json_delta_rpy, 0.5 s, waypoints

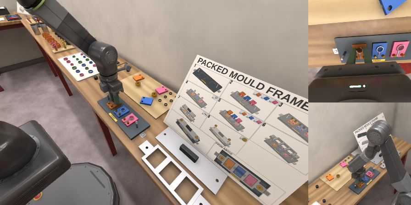R 451 -46 36, 0 0 -100, -12 -99 0, 21. Camera 193 -479 482, 57 44 -69, 63 -78 2

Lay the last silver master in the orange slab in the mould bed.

{"arm": {"position": {"x": -0.2, "y": 0.2, "z": -0.7}, "grip": 0.33}}
